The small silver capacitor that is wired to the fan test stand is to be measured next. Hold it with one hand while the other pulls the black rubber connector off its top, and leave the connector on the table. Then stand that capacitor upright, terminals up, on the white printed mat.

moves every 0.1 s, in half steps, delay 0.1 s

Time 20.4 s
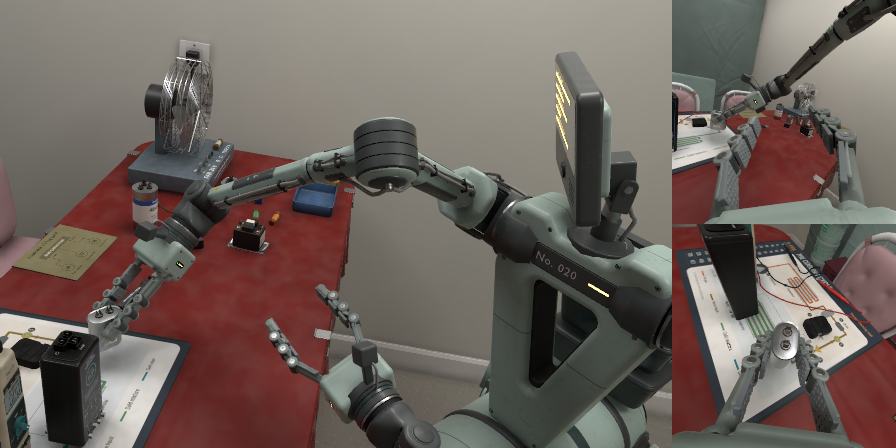C529 R431664446449564443426500567031e527579449 L505633427440485579575455548073e619654345

R500530500
R500518500
R502508499500500500521
hold
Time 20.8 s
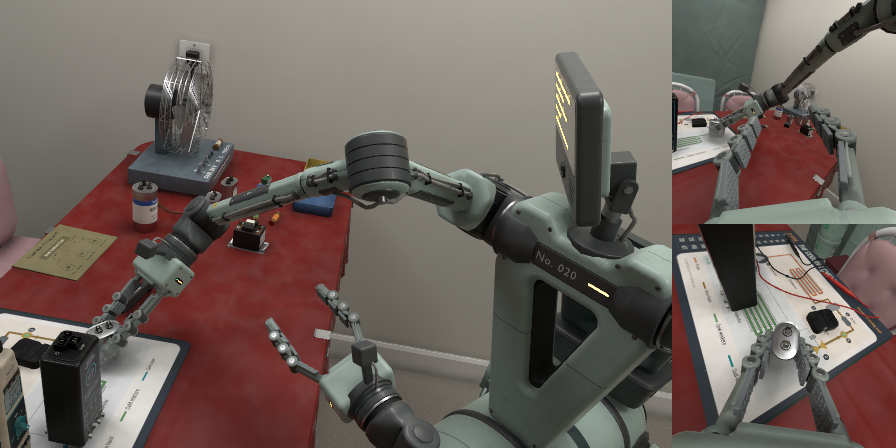C529 R431670446448564443426500567031e525583448 L505633427440485579575455548073e619654345

hold
hold
hold
hold
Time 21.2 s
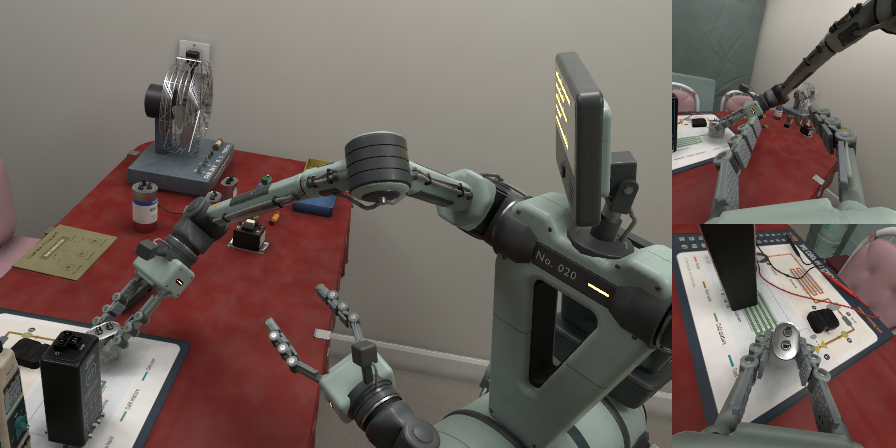C529 R431670446448564443426499567039e525583447 L505633427440485579575455548073e619654345

hold
hold
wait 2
R504492505
R509482512
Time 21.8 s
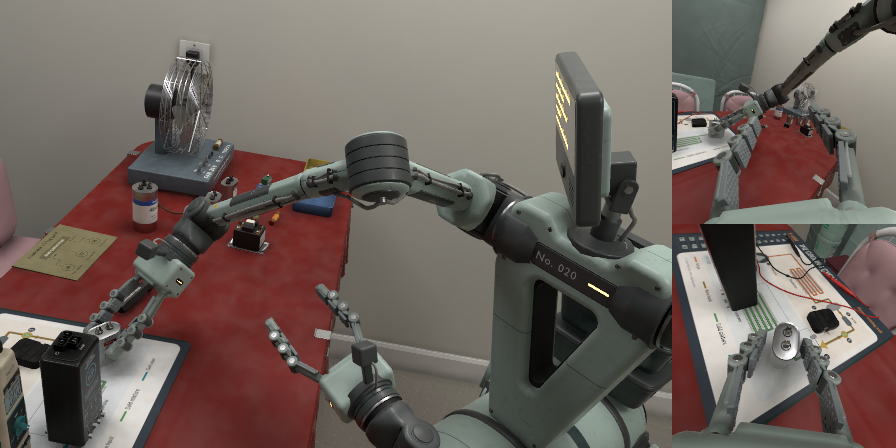C529 R431670446448564443426499567052e525583447 L505633427440485579575455548073e619654345

R516464520
R522450526
R525434527e526450512
R525422529
